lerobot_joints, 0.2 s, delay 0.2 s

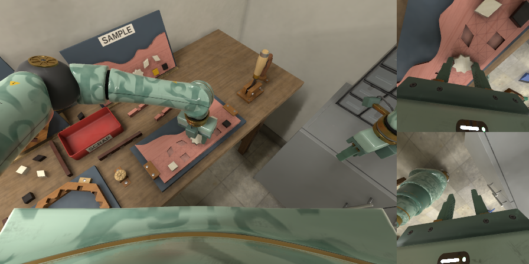R joints 86 90 -108 121 100 -82 39, 301 -431 113, -1 0 -100, 30 -95 -1, 38. L joints 77 10 -107 89 97 -84 82, 396 4 40, 1 0 -100, -44 -90 -1, 44. Torso joints 426. Base. Head 0 60. Camera 104 0 586, 50 0 -87, 0 -100 0
{"right_j1.pos": 85.6, "right_j2.pos": 90.1, "right_j3.pos": -107.5, "right_j4.pos": 120.8, "right_j5.pos": 100.3, "right_j6.pos": -81.6, "right_j7.pos": 38.8, "right_grip.pos": 35, "left_j1.pos": 77.0, "left_j2.pos": 10.1, "left_j3.pos": -106.7, "left_j4.pos": 89.0, "left_j5.pos": 96.8, "left_j6.pos": -84.2, "left_j7.pos": 82.3, "left_grip.pos": 40, "t1.pos": 425.8, "forward.pos": 0.0, "left.pos": 0.0, "turn_left.pos": 0.0, "pan.pos": 0.0, "tilt.pos": 60.2}

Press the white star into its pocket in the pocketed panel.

{"right_j1.pos": 85.7, "right_j2.pos": 90.0, "right_j3.pos": -107.5, "right_j4.pos": 120.6, "right_j5.pos": 100.5, "right_j6.pos": -81.8, "right_j7.pos": 38.8, "right_grip.pos": 35, "left_j1.pos": 76.1, "left_j2.pos": 9.9, "left_j3.pos": -106.8, "left_j4.pos": 87.9, "left_j5.pos": 96.2, "left_j6.pos": -83.6, "left_j7.pos": 81.4, "left_grip.pos": 30, "t1.pos": 425.2, "forward.pos": 0.0, "left.pos": 0.0, "turn_left.pos": 0.0, "pan.pos": 0.0, "tilt.pos": 60.2}
